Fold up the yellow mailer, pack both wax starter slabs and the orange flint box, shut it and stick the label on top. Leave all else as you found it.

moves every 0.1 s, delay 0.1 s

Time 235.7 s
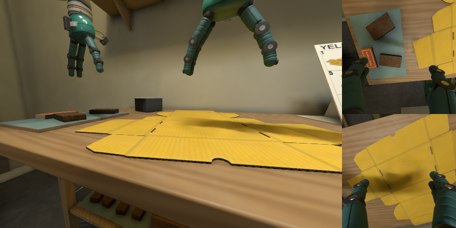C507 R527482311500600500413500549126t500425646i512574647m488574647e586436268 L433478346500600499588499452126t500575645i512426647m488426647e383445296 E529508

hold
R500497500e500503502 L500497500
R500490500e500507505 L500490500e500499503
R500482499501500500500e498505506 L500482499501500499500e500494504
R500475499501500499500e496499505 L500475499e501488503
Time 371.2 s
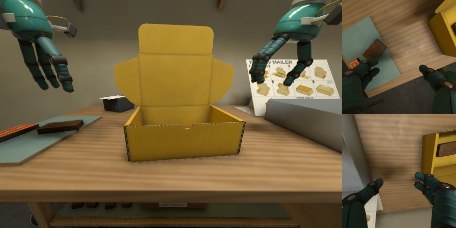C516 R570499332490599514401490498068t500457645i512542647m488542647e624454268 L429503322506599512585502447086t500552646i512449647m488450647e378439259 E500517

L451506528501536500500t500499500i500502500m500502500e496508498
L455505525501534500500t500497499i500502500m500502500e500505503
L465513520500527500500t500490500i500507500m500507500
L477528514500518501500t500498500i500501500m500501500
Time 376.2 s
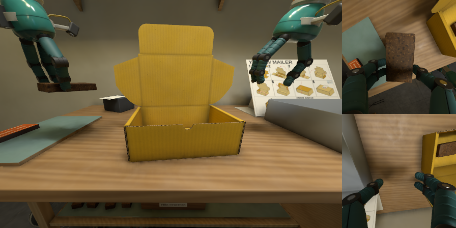C516 R570499332490599514401490498068t500457645i512542647m488542647e624454268 L436502319503599514590503457051t500535645i512467647m488467646e380438261 E500517

L542495479500470499500
L549497483500473499500
L556501488500478500500
L560504497500486500500e550489535
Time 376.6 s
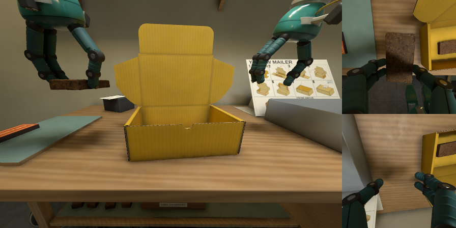C516 R570499332490599514400490498068t500457645i512542647m488542647e624454268 L455500311498599514600502499051t500535645i512467647m488467646e390432270 E500517

L560506503500493499500e554493532
L559507506e554498528
L559509508e554503525
L559508509e557505521
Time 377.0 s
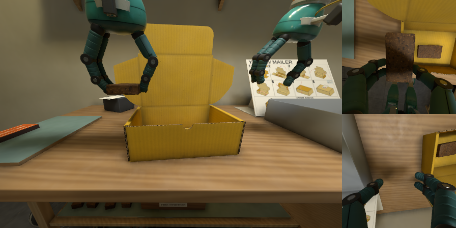C516 R570499332490599513400490498068t500457645i512542647m488542647e624454268 L481503311495599513599503513051t500535645i512467647m488467646e413429284 E500517

L556507508e552505515
L545507506
L532505504
L516502502
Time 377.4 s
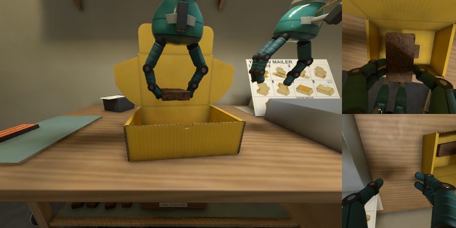C516 R570499332490599514401490498068t500457645i512542647m488542647e624454268 L504506315495599513599503513051t500535645i512467647m488467646e436431292 E500517

L504500501
hold
hold
hold
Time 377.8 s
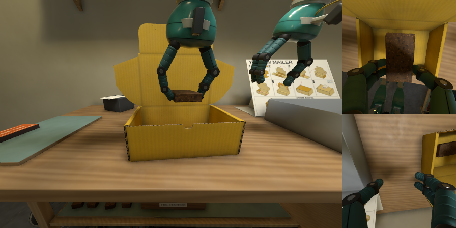C516 R570499332490599514401490498068t500457645i512542647m488542647e624454268 L508507315496599513599503512051t500535645i512467647m488467646e440432292 E500517

hold
L500510500
L500522500500499500500
L501532500
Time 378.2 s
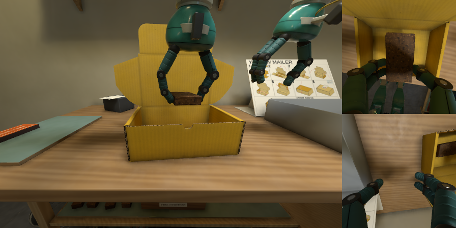C516 R570499332490599514401490498068t500457645i512542647m488542647e624454268 L508510315496599513599503512051t500535645i512467647m488467646e439433293 E500517

L501534500
L500533500
L500529500
L500522500
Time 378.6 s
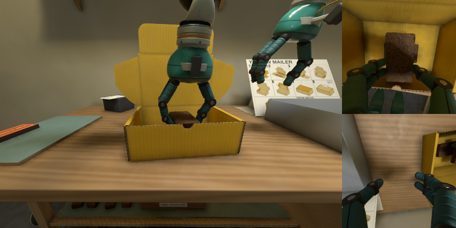C516 R570499332490599514401490498068t500457645i512542647m488542647e624454268 L508524315495599513599503513051t500535645i512467647m488467646e441441295 E500517

L500516500
L500513500
L500511500
L500506500
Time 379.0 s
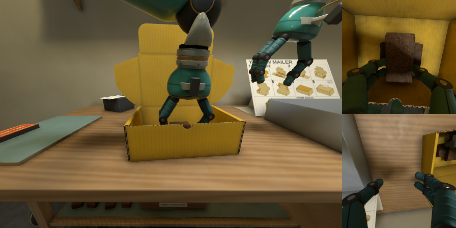C516 R570499332490599514401490498068t500457645i512542647m488542647e624454268 L508531315496599513599503513051t500535645i512467647m488467646e442445297 E500517

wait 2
L500501500t500492499i500507499m500505500
Lt500499500i500500501m500500501
Lt500502500i500498500m500499500
Lt500503500i500498500m500498500
Lt500504500i500497499m500497499
Lt500508500i500492500m500492500
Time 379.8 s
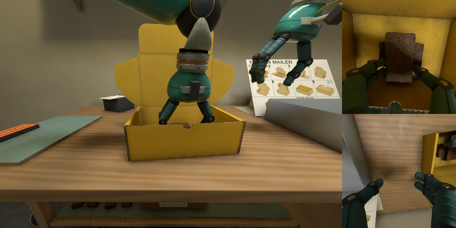C516 R570499332490599514401490498068t500457645i512542647m488542647e624454268 L508532315496599513599502513055t500537645i512464647m488465647e442446297 E500517

Lt500510500i500492500m500491500
Lt500510500
Lt500508500
Lt500506500m500499500
